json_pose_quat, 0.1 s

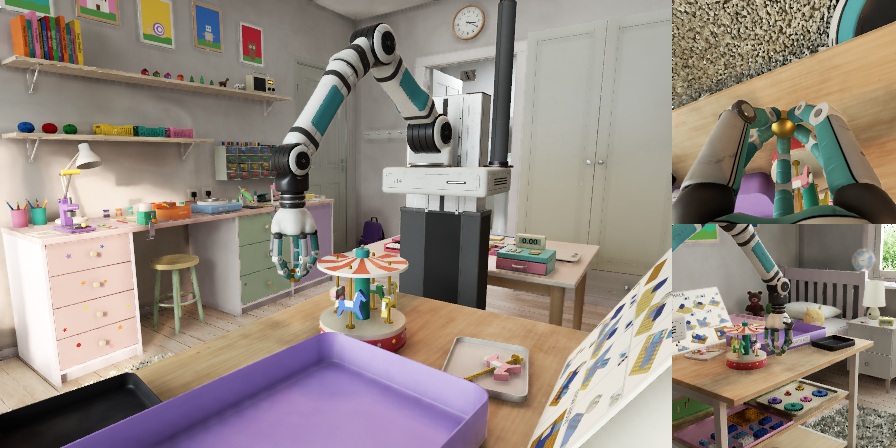R 611 -76 104, 0 0 -100, -23 97 0, 22, tips 0 -19 146, 18 -5 146, 11 15 145, -11 15 146, -18 -6 146. Base. Camera 1311 545 362, -80 -58 -16, -58 81 -1
{"arm": {"position": [0.611, -0.076, 0.104], "rotation": [0.001, 0.118, -0.993, -0.002], "gripper": 0.022, "thumb": [0.000, -0.019, 0.146], "index": [0.018, -0.005, 0.146], "middle": [0.011, 0.015, 0.145], "ring": [-0.011, 0.015, 0.146], "little": [-0.018, -0.006, 0.146]}, "base": [0.000, 0.000, 0.000]}

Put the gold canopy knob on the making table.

{"arm": {"position": [0.611, -0.076, 0.063], "rotation": [0.001, 0.044, -0.999, -0.002], "gripper": 0.023, "thumb": [0.000, 0.012, 0.123], "index": [-0.024, 0.007, 0.108], "middle": [-0.012, -0.019, 0.110], "ring": [0.012, -0.020, 0.110], "little": [0.024, 0.006, 0.109]}}
